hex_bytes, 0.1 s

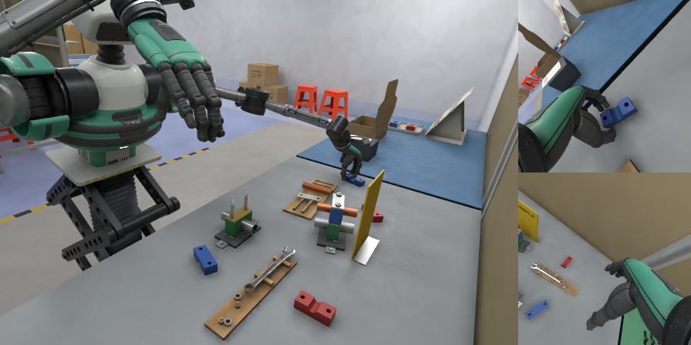R -100 123 436, 0 100 0, 82 0 -58, 96, tips 15 -12 123, 21 106 124, 4 106 125, -13 107 122, -28 104 102. L 362 461 1025, 0 100 0, -76 0 -65, 45, tips 15 -17 124, 24 -77 125, 6 -77 125, -10 -40 66, -21 -39 59. Base. Camera 483, 2 42 91, 100 -6 0

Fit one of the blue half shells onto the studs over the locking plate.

80080080080080080000080080080080080080080080080080080080080080080080080080080080080091A7FF7DC7FF7FF824800800820806800800800800800800800800800
